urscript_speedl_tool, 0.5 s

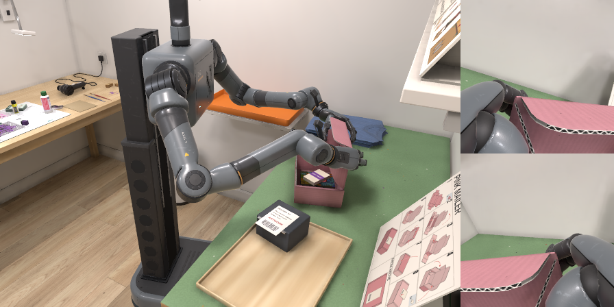R 383 568 995, 20 60 78, 97 0 -25, 77, tips 19 -5 122, 27 88 125, 6 88 125, -13 40 65. L 407 570 1139, -6 60 -79, -100 1 8, 79, tips 18 6 121, 27 -89 125, 6 -89 125, -13 -40 65. Base. Camera 741, 0 49 87, 100 -1 0

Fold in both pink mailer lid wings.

speedl(in_tool([-0.001, -0.014, -0.001, 0.00, 0.00, 0.00]), a=5) # right
rq_move(38) # right
set_thumb([-0.004, 0.029, 0.010]) # right
set_index([-0.001, 0.004, 0.001]) # right
set_middle([0.000, 0.004, 0.000]) # right
set_ring([0.000, 0.000, 0.000]) # right
speedl(in_tool([0.000, 0.015, -0.002, 0.00, 0.00, 0.00]), a=5) # left
rq_move(33) # left
set_thumb([-0.002, -0.028, 0.008]) # left
set_index([-0.001, -0.004, -0.001]) # left
set_middle([0.000, -0.004, -0.001]) # left
set_ring([0.000, 0.000, 0.000]) # left
set_base([0.000, 0.000, 0.000])
